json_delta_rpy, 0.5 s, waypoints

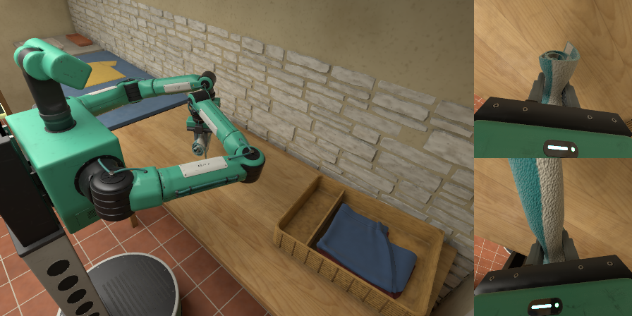R 542 -10 194, 0 0 -100, 65 -76 0, 29. L 685 110 197, 1 -1 -100, 65 -76 1, 28. Base. Camera -72 -829 915, 56 55 -62, 72 -70 4

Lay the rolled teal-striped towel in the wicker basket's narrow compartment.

{"right": {"position": {"x": -19.4, "y": 10.9, "z": 3.8}, "rotation": {"roll": 0.1, "pitch": 0.0, "yaw": -11.3}, "grip": 0.25}, "left": {"position": {"x": 1.1, "y": -17.7, "z": 3.2}, "rotation": {"roll": 0.1, "pitch": -0.2, "yaw": -11.3}}, "base": {"forward": 0.0, "left": 0.2, "turn_left": 0.0}}
